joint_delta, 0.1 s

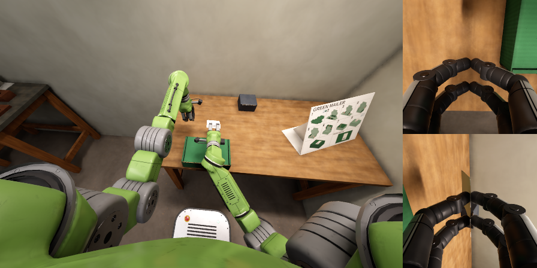R joints -37 -20 25 104 -28 -62 62, 564 -22 168, 94 0 -35, 35 0 94, 0, tips 18 -5 147, 18 7 147, -18 7 146, -18 -7 146. L joints -5 24 62 15 51 -123 48, 635 119 146, -1 -14 -99, -100 0 1, 0, tips 18 7 146, 18 -6 146, -18 -7 146, -18 6 146. Torso joints 730. Base. Camera 120 5 764, 55 5 -83, 9 -100 0

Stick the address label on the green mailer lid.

R496495501505497498503500t500505498i500494497m500497499r500502498 L500489513503502496503500t500498499i500503499m500503498r500496498 B457504499
